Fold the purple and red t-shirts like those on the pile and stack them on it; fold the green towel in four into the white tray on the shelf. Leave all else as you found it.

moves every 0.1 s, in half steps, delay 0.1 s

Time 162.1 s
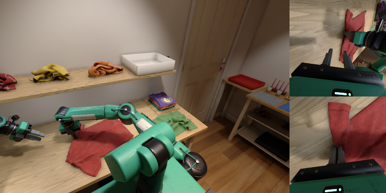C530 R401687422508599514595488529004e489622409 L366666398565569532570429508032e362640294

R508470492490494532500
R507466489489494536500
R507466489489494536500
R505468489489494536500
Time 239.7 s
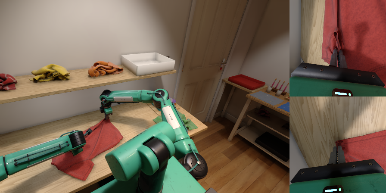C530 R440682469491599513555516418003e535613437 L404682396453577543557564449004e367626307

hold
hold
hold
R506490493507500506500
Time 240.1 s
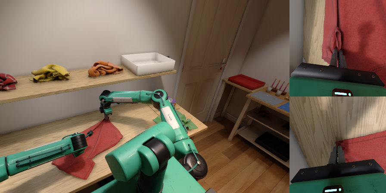C530 R440683470490598515556517419003e534614437 L404683396450575544556567451004e367626308

R510482486515498512500e531472500 L504498499500498502500
R518480478523496516500e544462499 L506498500501496502500
R521486472525496517500e548464498 L508498500501494502500
R522492469524494519500e548470498 L506500500501494502500
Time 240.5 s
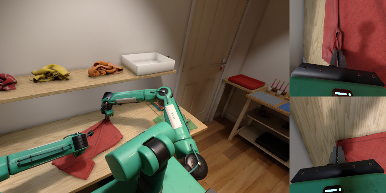C530 R442680467482595526555532423003e540609437 L405683396449574544556567452004e367626309

R523496467522494518500 L506498500501494502500
R525500467522496518500 L508498500501494502500
R523504467522496518500 L508498500501494502500
R522510469522496518500e532502506 L508500500501494502500
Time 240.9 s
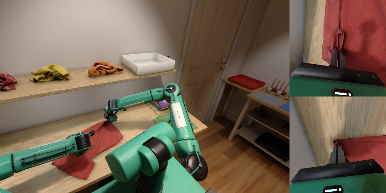C530 R446680460469586541552552432003e551602436 L406683397446573542557569455004e369626312

R520514470522496518500e531524516 L506500501501494502500
R517514475520496518500e525530517 L508500502502496500500
R513512481519496515500 L506500501
R507506487 L504500499500498500500
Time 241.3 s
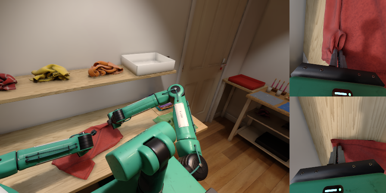C530 R450683455457574552546568443003e558604438 L407683397444572541558569458004e370626315

hold
L500498498
R500498498502500500500
hold
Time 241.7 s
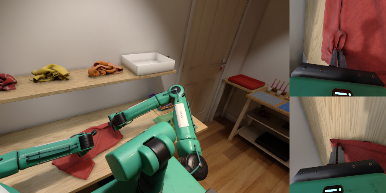C530 R450683454455571554545570445003e559606439 L408683397444572540559569458004e370626316

hold
R500496502499500498500 L489480512497508497500
R497494505495500497500 L475462527494516492500
R494490507493500496500 L461452542492520490500
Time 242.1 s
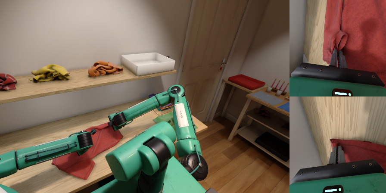C530 R450683454456572554546570445003e558606439 L406681399446573541558568455004e370625315

R493490511493500494500 L456454553492524490500
R493490513493500494500 L451456562492526490500
R490490514493500494500 L450462566492526492500e501492496
R491490512492500492500 L449474570492526492500e504498509
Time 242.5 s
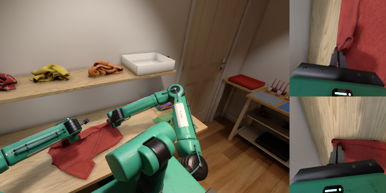C530 R449681457459576550548565441003e557604438 L396672410459580544554560441004e368623309

R491492512492500492500 L449486572492524492500e507506522
R488492514491500494500 L447500571493522494500
R490494514491500494500 L449508570493520496500
R493494513493500494500 L457514563495516497500
